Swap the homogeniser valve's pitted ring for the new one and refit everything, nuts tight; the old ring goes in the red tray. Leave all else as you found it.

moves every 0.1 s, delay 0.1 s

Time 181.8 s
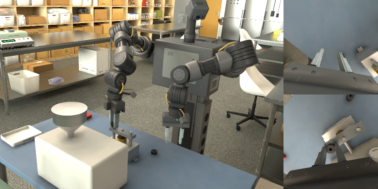C520 R479638517499600500544500410029e481544579 L545645499500600499400500503046e600548497

R501500500499560500500e489516499
R501500500500560500500
R501500500499560500500
R501500500499559500500
R501500499499559500500
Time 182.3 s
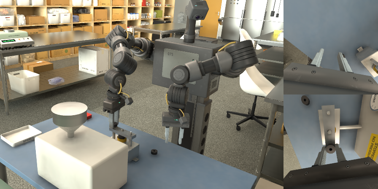C520 R479638518499600500447500415029e477551578 L545645499500600499400500503046e600548497

R500500499499559500500e496509499
R500500499499560500500e498503500
R500500499499560500500e499500500
R500500499499559500500e499500500
R500500499500560500500e499500501
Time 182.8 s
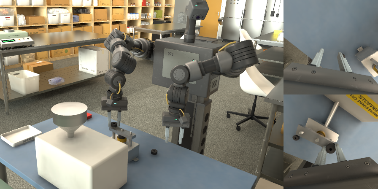C520 R480638518500600500400500499029e476555578 L545645499500600499400500503046e600548497

R500500499500559501500e501500500
R500500499500559501500e500499501
R500500499500560501500e501500500
R500500499500560501500e501500500
R499500500500560501500e500500500
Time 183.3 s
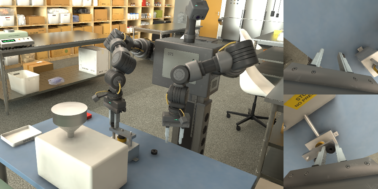C520 R480638518500600500446500584029e476555578 L545645499500600499400500503046e600548497

R499500500500560501500e501498500
R499500500500560501500e501498500
R499500500500559500500e501500499
R499500500500559500500e501501499
R500500500500560500500e501500499
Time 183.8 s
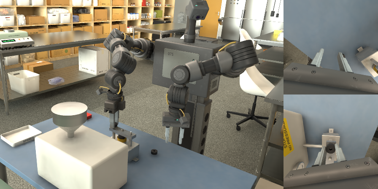C520 R480638517500600500542500591029e475555578 L545645499500600499400500503046e600548497

R500500500500560500500e501500499
R500500500500559500500e501500499
R500500500500559500500e500501500
R500500500500560500500e501499500
R500500500500560500500
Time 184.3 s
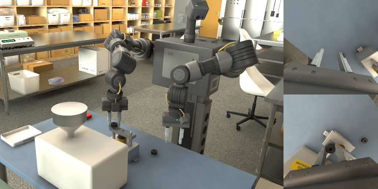C520 R480638517500600500599500513029e475555578 L545645499500600499400500503046e600548497

R500500501500560500500e499504499
R500500500500560500500
R500500501500557500500
R500500501500538500500
hold
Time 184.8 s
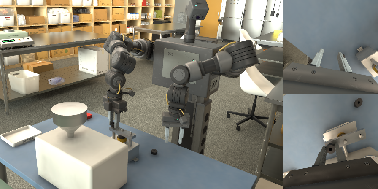C520 R479638517500600500564500423029e475558578 L545645499500600499400500503046e600548497

R500500500500503500500
hold
hold
R500500500500500500510
hold
hold
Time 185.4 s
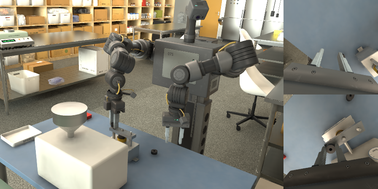C520 R479638517500600500552500415029e475559577 L545645499500600499400500503046e600548497

hold
R501500500500488500500
R501500500500466500500
R500500501500448500500e502487502
R500499501500441500500
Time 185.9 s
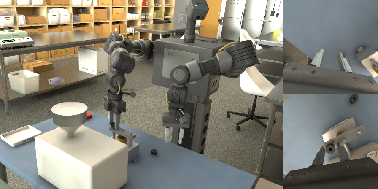C520 R480639517500600500567500426039e475558577 L545645499500600499400500503046e600548497

R500499501500440500500
R500500500500441500500
R500500500500441500500
R500500500500441500500
R500499500500440500500
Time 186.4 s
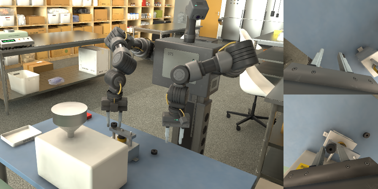C520 R479639517500600500599500516039e476552578 L545645499500600499400500503046e600548497

R500499500500441500500e504495500
R500499500500441500500e501500500
R500500500500441500500e500502499
R500500500500441500500e500501499
R500500500500441500500e500500500
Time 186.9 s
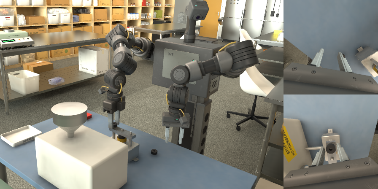C520 R479638517500600500538500592039e478550579 L545645499500600499400500503046e600548497

R500500500500441500500e501499500
R500500500500440500500e500500500
R500500500500440500500e500500500
R500500501500441500500e499500500
R500500501500440500500e500498501
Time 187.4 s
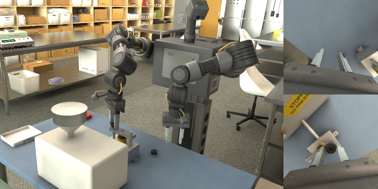C520 R480639517500600500443500582039e478550579 L545645499500600499400500503046e600548497

R500499500500440500500e500500500
R500500500500440500500e500501500
R500500500500441500500e500500500
R500500500500441500500e500500500
R500499500500441500500e500500500
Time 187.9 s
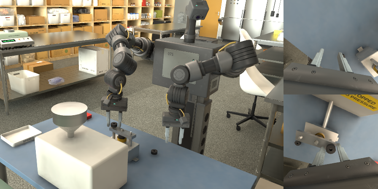C520 R480639517500600500400500495039e478549579 L545645499500600499400500503046e600548497

R500500500500440500500e500500500
R500500501500440500500e500500500
R500500500500441500500e500499500
R500500500500441500500e500499500
R500500500500441500500
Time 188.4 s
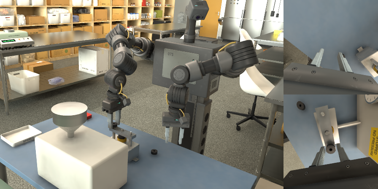C520 R480639517500600500451500413039e478549579 L545645499500600499400500503046e600548497

R500500501500440500500
R500499501500441500500
R500499500500441500500
R500500500501452500500
R500500500501474500500
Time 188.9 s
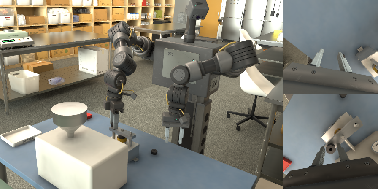C520 R479639517500600500548500412039e481545579 L545645499500600499400500503046e600548497

R500500501500492500500
hold
R500499500500501500481
R500499500500501500500
hold
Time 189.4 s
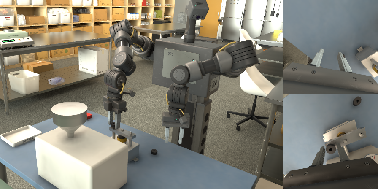C520 R479638518500600500567500426036e482543579 L545645499500600499400500503046e600548497

hold
hold
hold
R500500500500522500500
R500500500500545500500
R500500500500559500500
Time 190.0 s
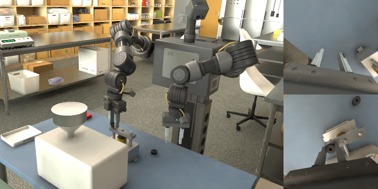C520 R479638517500600500561500420029e482543579 L545645499500600499400500503046e600548497

R500500500499559500500
R500500500499560500500e489516499
R500500500500560500500
R500500500499560500500
R500500500499559500500
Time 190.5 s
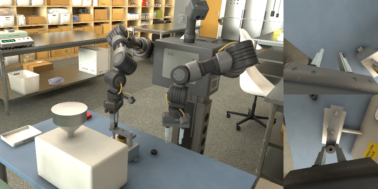C520 R479638518500600500465500406029e478550579 L545645499500600499400500503046e600548497

R500500500500560500500
R500500500500559500500e497509499
R500500500500559500500e499504499
R500500500500559501500e500500500
R500500500500560501500e500500500
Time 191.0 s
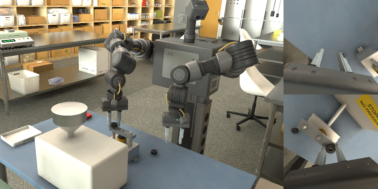C520 R479638518500600500402500479029e475555578 L545645499500600499400500503046e600548497

R500500500500560501500e501500500
R500500500500559501500e501499500
R500500500500559501500e501499500
R500500500500560501500e501501499
R500500500500559501500e502501499
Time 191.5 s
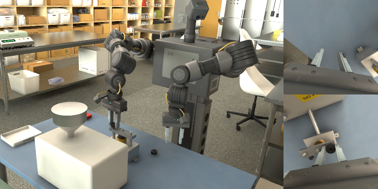C520 R480639518500600500430500572029e475555578 L545645499500600499400500503046e600548497

R500500500500559500500e502498499
R500500500500560500500e502500498
R500500500500560500500e501502498
R500500500500559500500e501500499
R500500500500559500500e502498499
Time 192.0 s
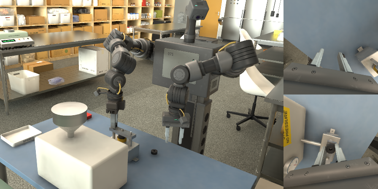C520 R480639517500600500524500597029e475555578 L545645499500600499400500503046e600548497

R500500500500560500500e502498499
R500500500500559500500e502499499
R500500500500559500500e501501499
R500500500500559500500e500501500
R500500500500560500500e500500500
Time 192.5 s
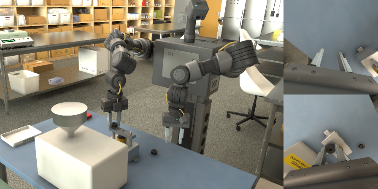C520 R480639517500600500595500532029e475555578 L545645499500600499400500503046e600548497

R500500500500559500500
R500500500500560500500e499505499
R500500500500560500500e499504500
R500500500500556500500
R500500500500537500500
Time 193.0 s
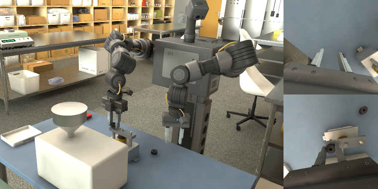C520 R479639517500600500577500437029e475556578 L545645499500600499400500503046e600548497

R500500500500516500500
hold
hold
R500500500500500500510
R500500500500500500509
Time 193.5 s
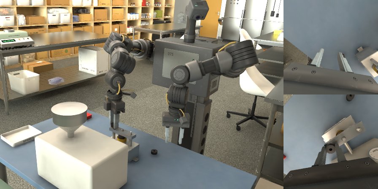C520 R479639517500600500552500415029e475558578 L545645499500600499400500503046e600548497

hold
hold
R500500501500496500500
R500500500500477500500
R500500500500457500500
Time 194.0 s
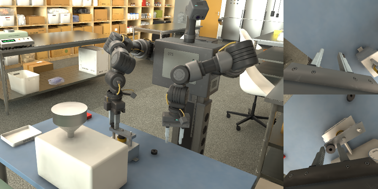C520 R479639517500600500561500421038e475558578 L545645499500600499400500503046e600548497

R501500500500444500500
R500499500500441500500
R500499500500440500500
R500500501500441500500
R500500501500440500500e506485502
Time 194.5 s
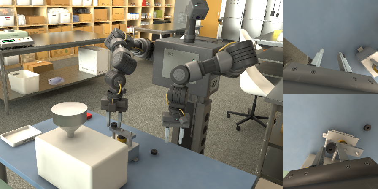C520 R479639517500600500600500507038e476553578 L545645499500600499400500503046e600548497

R500500501500441500500e505489501
R500499500500440500500e503494500
R501500500500440500500e500499500
R500500500500441500500e500500500
R500500500500441500500e500501500
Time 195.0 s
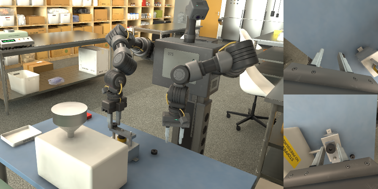C520 R480639517500600500556500583038e478550579 L545645499500600499400500503046e600548497

R500499500500441500500e500500500
R500499500500440500500e500500500
R500500500500440500500e500500500
R500500500500440500500e500500500
R500500500500440500500e500499500
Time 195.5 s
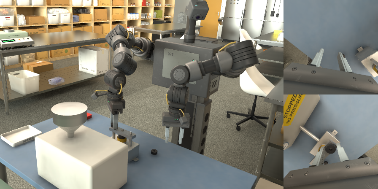C520 R480639517500600500460500592038e478550579 L545645499500600499400500503046e600548497

R500500500500440500500e501499500
R500500500500441500500e501499500
R500500501500441500500e499501500
R500499501500440500500e499500500
R499500500500440500500e499501500
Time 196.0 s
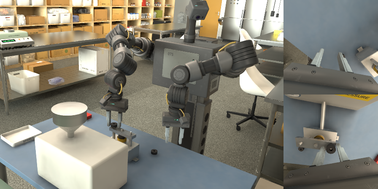C520 R480639517500600500401500515038e478549579 L545645499500600499400500503046e600548497

R500500500500440500500e501499500
R500500500500440500500e501499500
R500500500500441500500e500500500
R500500500500441500500e499501500
R500500500500440500500e499501500
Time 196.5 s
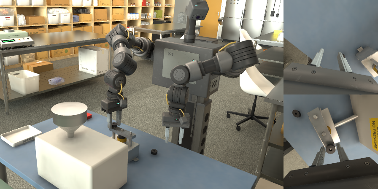C520 R480639517500600500434500425038e478549579 L545645499500600499400500503046e600548497

R500500500500440500500
R500500500500441500500
R500499501500441500500
R500499501500441500500
R500499501500444500500
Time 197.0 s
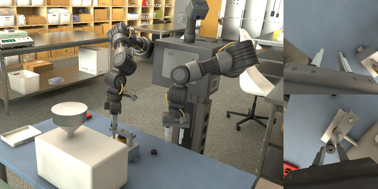C520 R479639517500600500530500404038e479546579 L545645499500600499400500503046e600548497

R500500500500463500500
hold
R500500500
R500499500500500500482
hold
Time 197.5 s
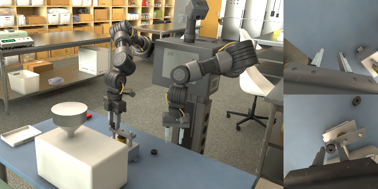C520 R479639517500600500567500425038e482543579 L545645499500600499400500503046e600548497

hold
hold
hold
hold
R500500500500522500500
R500500500500545500500
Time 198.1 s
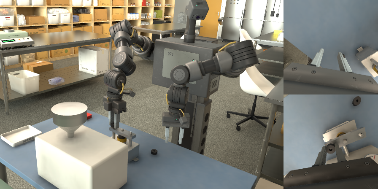C520 R480639517500600500566500425028e482543579 L545645499500600499400500503046e600548497

R500500500500558500500
R500500500500559500500
R500500500500559500500e490517498
R500500500500559500500
R500500500500559500500
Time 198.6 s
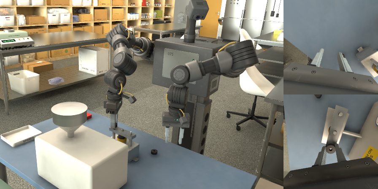C520 R479639517500600500476500403028e478549579 L545645499500600499400500503046e600548497

R500500500500559500500
R500500500500559500500
R500500500500559500500e498508499
R500500500500559500500e500502500
R500500500500559500500e501499500
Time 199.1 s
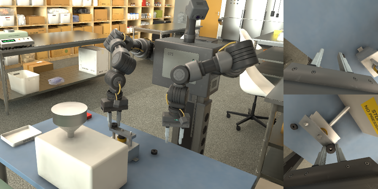C520 R479639518500600500405500468028e475555578 L545645499500600499400500503046e600548497

R500500500500559500500e500500500
R500500500500559500500e499501500
R500500500500559500500e500500500
R500500500500558500500e501500499
R500500500500559500500e501500499
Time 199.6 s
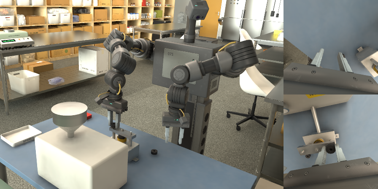C520 R480639518500600500422500563028e475555578 L545645499500600499400500503046e600548497

R500500500500559500500e500499500
R500500500500560500500e501500499
R500500500500559500500e501500499
R500500500500559500500e500501499
R500500500500559500500e501502498
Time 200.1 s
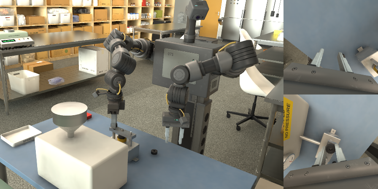C520 R480639517500600500511500599028e475555578 L545645499500600499400500503046e600548497

R500500500500559500500e501500499
R500500500500559500500e501499500
R500500500500559500500e501500499
R500500500500560500500e501501499
R500500500500559500500e501500499
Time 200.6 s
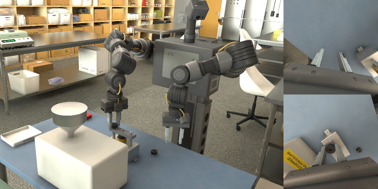C520 R480639517500600500589500545028e475555578 L545645499500600499400500503046e600548497

R500500500500557500500e501500499
R500500500500545500500e501500499
R500500500500532500500
R500500500500524500500
R500500500500523500500
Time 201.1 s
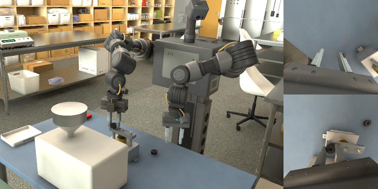C520 R479639517500600500595500470028e475556578 L545645499500600499400500503046e600548497

R500500500500523500500
R500500500500521500500e500500500
R500500500500515500500
hold
hold
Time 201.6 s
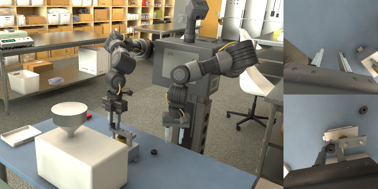C520 R479639517500600500583500444028e475557578 L545645499500600499400500503046e600548497

hold
R500500500500502500518
hold
hold
R500500500500501500500
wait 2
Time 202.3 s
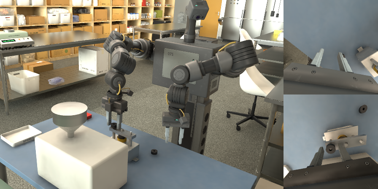C520 R479639517500600500582500442046e475557578 L545645499500600499400500503046e600548497

R500495500
R500488500
R499478502499499501534 L499500501500498500500
R497471506496497501500e489474514 L498501502500496500500
R492472511493494503500e475472525 L495503504500492500500
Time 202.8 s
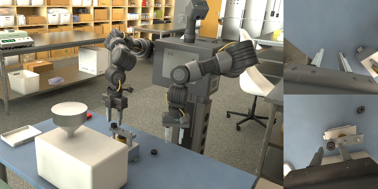C520 R479634518499600499582500443056e475554578 L544645499500600499400500502046e600548497

R487481517489491504500e462476534 L493504506500487500500
R486491520487488505500e456486538 L490505508500484500500
R485495520486488505500 L489506508500482500500
R486495519485488505500 L489507508500481500500
R487495519486488506500 L490507507500481500500
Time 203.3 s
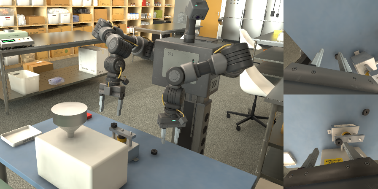C520 R473626526493597479591497458080e458544594 L540648502500600499403500478046e596551497

R488496520486488506500 L490507508500481500500
R488496520486488505500 L490506508500481501500
R487496520486487505500 L490507508500481501500
R487495520486487506500 L490506508500481500500
R487495520486488506500 L489506508500481500500
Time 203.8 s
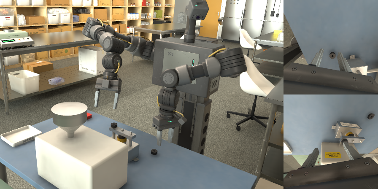C520 R467624535491588454598498479080e442545614 L535651506500600499415499448046e591555497

R488495520486488505500e475512547 L490506508500481500500
R488495520486488505500 L490507508500481500500
R488495520486488505500 L490506508500481500500e489506503
R490495517488490505500 L490507508500481500500e489507503
R492496514491492504500 L490506508500482501500e489505504
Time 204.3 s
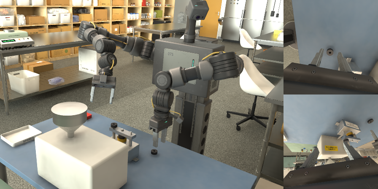C520 R460621546496573432600506500080e427554641 L530655510500600499439500421046e584560499

R495497509494495502500 L491506506500484501500e491507503
R498498505496497501500 L494504504500487500500
L496503503500491500500
R500500500 L497502502500495500500
hold
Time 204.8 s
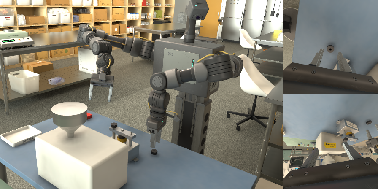C520 R459620548498568427600508505080e425558649 L527657513500600499455499411046e581562500

hold
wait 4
L500508501501499500500
L500516501
L500522501501499500500
R500500500 L500521500
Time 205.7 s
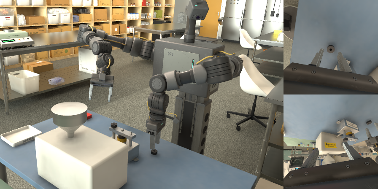C520 R459621548498568427600508504080e425558649 L526660513500600500457500410046e580565500

L500518500500499500500
L500515501
L500509501
hold
hold
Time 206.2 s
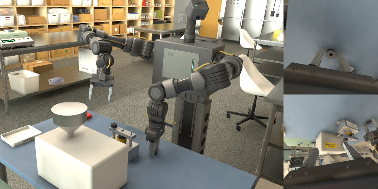C520 R459621548498568427600508504080e425558649 L526668513500600500458500409046e579571500

L500500500500500500474
hold
hold
hold
hold
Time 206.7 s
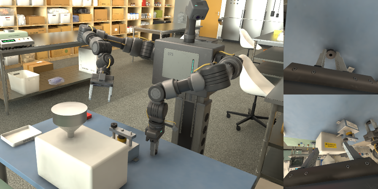C520 R459621548498568427600508504080e425558649 L526668513500600500458500409028e579571500

hold
L500495500500497500500
L500490500500494500500
L500482500500489500500
L500476500500485500500
L500472500500481500500e505482500
